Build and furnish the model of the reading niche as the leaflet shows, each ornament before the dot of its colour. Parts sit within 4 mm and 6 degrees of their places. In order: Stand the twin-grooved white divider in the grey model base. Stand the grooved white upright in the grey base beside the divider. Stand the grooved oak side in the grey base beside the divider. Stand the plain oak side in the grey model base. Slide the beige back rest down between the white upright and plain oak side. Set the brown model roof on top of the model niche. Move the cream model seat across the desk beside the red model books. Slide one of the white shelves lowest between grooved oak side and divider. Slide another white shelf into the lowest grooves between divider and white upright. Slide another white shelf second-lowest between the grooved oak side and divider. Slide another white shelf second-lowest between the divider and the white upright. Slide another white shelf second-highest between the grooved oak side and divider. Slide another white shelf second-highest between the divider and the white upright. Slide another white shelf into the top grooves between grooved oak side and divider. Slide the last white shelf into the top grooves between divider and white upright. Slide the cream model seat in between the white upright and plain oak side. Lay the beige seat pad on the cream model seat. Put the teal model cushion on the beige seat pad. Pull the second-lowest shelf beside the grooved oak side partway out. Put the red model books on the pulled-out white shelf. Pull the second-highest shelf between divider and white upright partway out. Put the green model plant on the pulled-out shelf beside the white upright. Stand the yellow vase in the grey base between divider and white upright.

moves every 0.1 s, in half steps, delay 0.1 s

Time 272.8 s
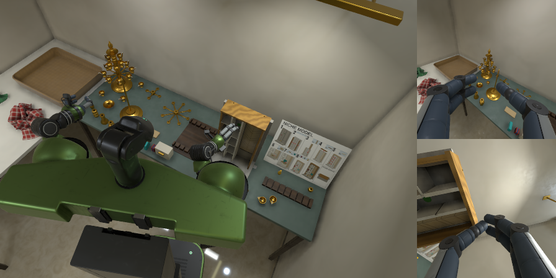C556 R542753433571489570502402482005t500487646i512509647m488510647e514781315 L366726448489535593599500512033t500526645i512475647m488475646e386777357

R535620475526496542500t500477500
R535626470525498546500
R536630468525498546500
R535630467524500545500
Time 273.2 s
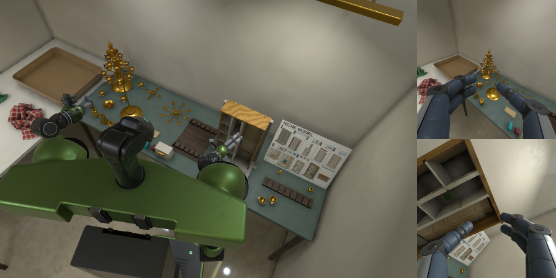C556 R548774429571496570526409469051t500465646i512533647m488533647e513779301 L366726448489534593599500512033t500526645i512475647m488475646e386777357

R535632467522500544500
R532630471523500543500
R533632474524500541500
R531632477523502538500
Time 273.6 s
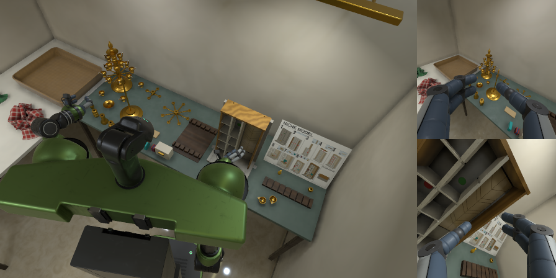C556 R553796425571505570547423458053t500464646i512534647m488534647e509777293 L366726448489534593599500512033t500526645i512475647m488475646e386777357

R530630479524502536500
R529626480523504535500
R525608478521504530500
R520584479517506525500
